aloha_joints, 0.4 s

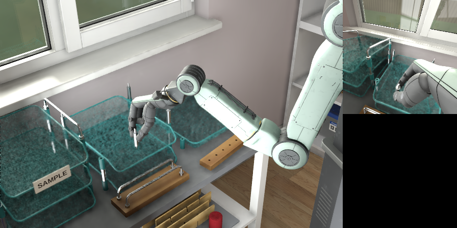R joints -52 6 120 0 -82 39, 385 454 191, -16 40 -90, 93 37 0, 1, tips 19 41 148, 22 68 150, 8 54 76, -14 52 68. Torso joints 638. Base. Camera -744 680 1032, 79 -24 -56, -31 -95 -3
[-0.909, 0.108, 2.087, -0.006, -1.431, 0.685, 0.01, 0.019, 0.041, 0.148, 0.022, 0.068, 0.150, 0.008, 0.054, 0.076, -0.014, 0.052, 0.068, 0.638, 0.000, 0.000, 0.000]

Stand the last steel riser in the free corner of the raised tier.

[-1.103, 0.290, 1.894, -0.270, -1.456, 0.993, 0.00, 0.020, 0.050, 0.145, 0.023, 0.060, 0.147, 0.008, 0.054, 0.076, -0.014, 0.052, 0.068, 0.638, 0.000, 0.000, 0.000]
